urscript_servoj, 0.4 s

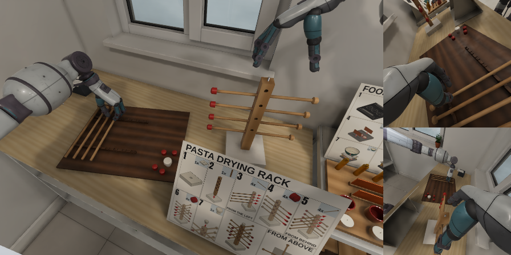R joints 105 35 -64 84 109 -92 -25, 715 -85 426, -27 -9 -96, 13 98 -12, 119, tips 21 -14 152, 30 130 153, 6 130 154. L joints 63 58 -36 70 90 -85 -82, 689 563 75, -2 19 -98, -15 97 19, 17, tips 21 -39 154, 33 -77 154, 9 -77 154. Torso joints 483. Base. Head 17 48. Camera 189 23 685, 64 19 -74, 29 -96 0
servoj([1.8394, 0.6070, -1.1136, 1.4698, 1.8963, -1.6092, -0.4316]) # right
rq_move(0) # right
set_thumb([0.021, -0.014, 0.152]) # right
set_index([0.030, 0.130, 0.153]) # right
set_middle([0.006, 0.130, 0.154]) # right
servoj([1.0912, 1.0069, -0.6329, 1.2176, 1.5703, -1.4829, -1.4393]) # left
rq_move(219) # left
set_thumb([0.021, -0.039, 0.154]) # left
set_index([0.033, -0.077, 0.154]) # left
set_middle([0.009, -0.077, 0.154]) # left
set_torso([0.483])
set_base([0.000, 0.000, 0.0000])
set_head([0.2906, 0.8349])

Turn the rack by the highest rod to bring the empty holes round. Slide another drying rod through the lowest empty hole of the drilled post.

servoj([1.8131, 0.5477, -1.0698, 1.4396, 1.9520, -1.7138, -0.8937]) # right
set_index([0.030, 0.130, 0.154]) # right
set_middle([0.006, 0.129, 0.155]) # right
servoj([1.0898, 1.0057, -0.6334, 1.2152, 1.5701, -1.4818, -1.4408]) # left
set_index([0.034, -0.077, 0.154]) # left
set_middle([0.009, -0.076, 0.154]) # left
set_base([0.000, 0.000, -0.0001])
